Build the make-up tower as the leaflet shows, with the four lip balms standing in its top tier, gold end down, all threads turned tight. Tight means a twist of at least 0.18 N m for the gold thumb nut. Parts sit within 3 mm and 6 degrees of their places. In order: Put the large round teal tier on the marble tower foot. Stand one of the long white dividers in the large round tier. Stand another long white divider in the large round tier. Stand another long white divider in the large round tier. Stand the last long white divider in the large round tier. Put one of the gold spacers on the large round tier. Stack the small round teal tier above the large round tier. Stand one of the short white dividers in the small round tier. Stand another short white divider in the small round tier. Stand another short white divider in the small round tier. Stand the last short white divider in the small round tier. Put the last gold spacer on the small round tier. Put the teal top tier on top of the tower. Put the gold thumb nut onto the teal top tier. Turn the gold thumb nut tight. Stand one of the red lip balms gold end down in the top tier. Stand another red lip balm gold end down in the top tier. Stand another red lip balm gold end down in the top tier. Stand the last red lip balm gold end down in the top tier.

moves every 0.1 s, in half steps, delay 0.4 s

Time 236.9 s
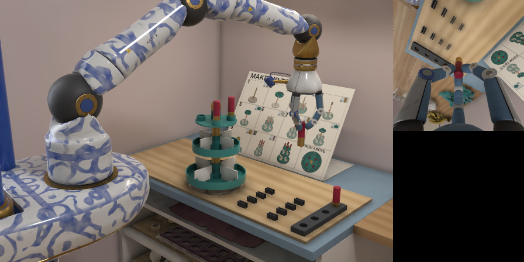C518 R571594578502600500564499577014t500485646i514507646m487508646e495516550

R417454559500504500500
R410460551500504500500
R402466543500504502500
R398472537500504502500
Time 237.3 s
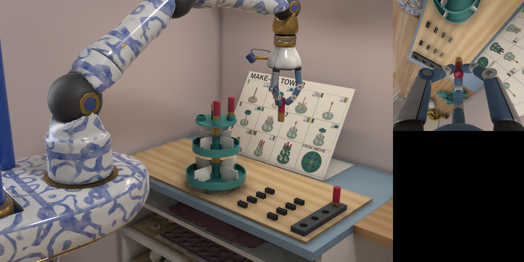C518 R558582593501600500566500575014t500485646i514507646m487508646e487512556

R394482531
R394492527500504500500
R408508519
R430520513500502502500
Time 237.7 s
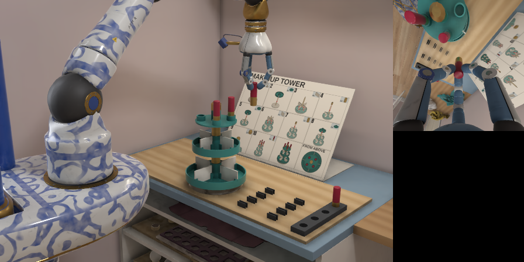C518 R539574604501600500568499573014t500485646i514507646m487508646e474504558

R458528508500502502500
R480526504
R492518502
hold
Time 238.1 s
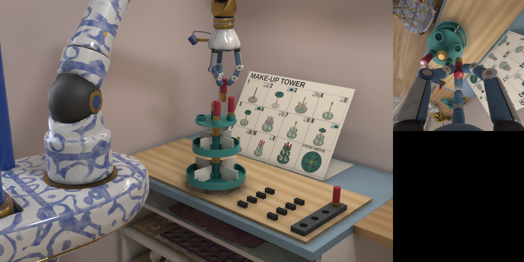C518 R519574609502600500570499572014t500485646i514507646m487508646e460495555

hold
R502498498i492497496m507495496
hold
hold
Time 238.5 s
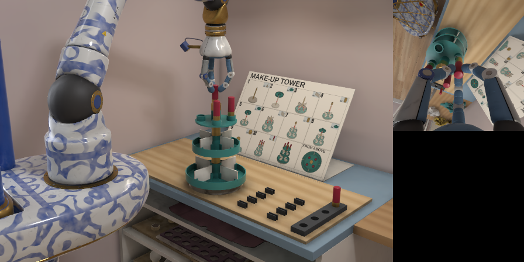C518 R515578610501600500570499571014t500485646i514507646m487508646e458494555

hold
R500504500498500500500
R502508498
R502510498498500500500
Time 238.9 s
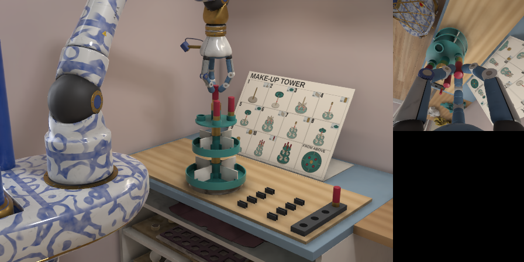C518 R515578610501600500570499571014t500485646i513508646m487507646e458494555

R500510498i492495496m509495496
R500508500
R500510500
R500512500
